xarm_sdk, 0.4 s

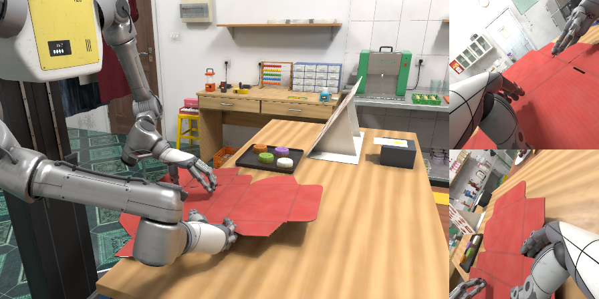R 613 -116 916, -47 85 -21, 82 34 -45, 63, tips 12 12 134, 25 90 135, 6 91 135, -11 91 131. L 474 48 882, 36 2 -93, -93 -4 -36, 104, tips 9 9 133, 25 -113 135, 6 -112 135, -11 -113 131. Base. Camera 943 -759 1366, -38 85 -35, 91 41 -1
right.set_servo_cartesian([612.9, -115.5, 915.8, -115.3, -60.1, 51.3])
right.set_gripper_position(514)
right.move_thumb(12.2, 11.7, 134.1)
right.move_index(24.8, 89.9, 135.5)
right.move_middle(6.2, 91.2, 135.3)
right.move_ring(-11.2, 90.8, 131.5)
left.set_servo_cartesian([474.3, 48.1, 882.2, -158.7, 0.1, -87.7])
left.set_gripper_position(850)
left.move_thumb(8.9, 9.2, 133.0)
left.move_index(24.8, -112.6, 134.8)
left.move_middle(6.5, -112.4, 135.4)
left.move_ring(-11.4, -113.3, 131.3)
base.move(0.0, 0.0, 0.0)

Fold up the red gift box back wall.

right.set_servo_cartesian([615.1, -102.5, 912.5, -115.5, -60.1, 51.3])
right.set_gripper_position(377)
right.move_thumb(12.8, 24.5, 133.2)
right.move_index(24.7, 83.0, 135.5)
right.move_middle(6.2, 86.7, 135.4)
right.move_ring(-11.1, 83.9, 131.5)
left.set_servo_cartesian([480.3, 48.3, 874.5, -172.7, 0.1, -87.7])
left.move_thumb(8.9, 9.9, 133.1)
left.move_index(24.9, -112.5, 134.8)
left.move_middle(6.4, -112.4, 135.3)
left.move_ring(-11.4, -113.2, 131.3)
